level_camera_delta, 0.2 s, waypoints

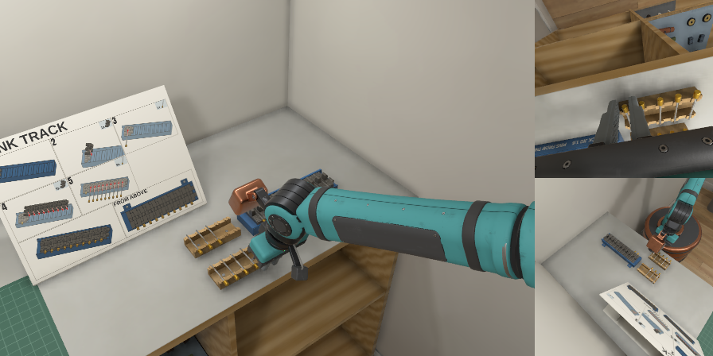R -1 793 684, -20 94 28, -81 0 -59, 15. Camera 824, 0 64 77, 100 0 0

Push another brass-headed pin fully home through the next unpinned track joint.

R498503501500500500500
